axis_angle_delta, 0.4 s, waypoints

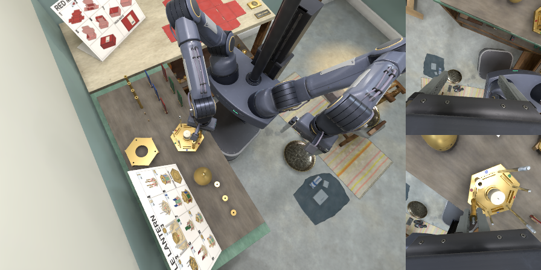R 427 35 116, 0 0 -100, 49 -87 0, 15. L 266 342 304, 0 0 -100, 0 -100 0, 110. Base. Camera 662 223 908, -27 -20 -94, -70 71 5

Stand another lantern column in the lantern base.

right position: 0.0 0.0 -0.3; gripper: 2.8
left position: 0.0 0.0 0.0
base: 0.0 0.0 0.0
